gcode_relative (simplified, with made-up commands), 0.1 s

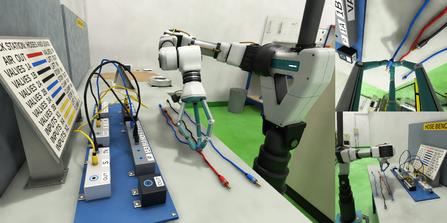R 430 79 60, 1 49 -87, -100 2 0, 7, tips 0 -15 199, 5 6 197, -4 7 197. Base. Camera 682 523 354, -29 -89 -35, -96 29 6

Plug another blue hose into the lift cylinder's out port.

G91 G1 X2.8 Y5.4 Z8.0 A-2.0 B0.1 C1.0 S17.6
M100 (thumb) 0.0 5.0 -2.6
M100 (index) -5.8 -4.2 -4.0
M100 (middle) 5.6 -3.5 -3.6
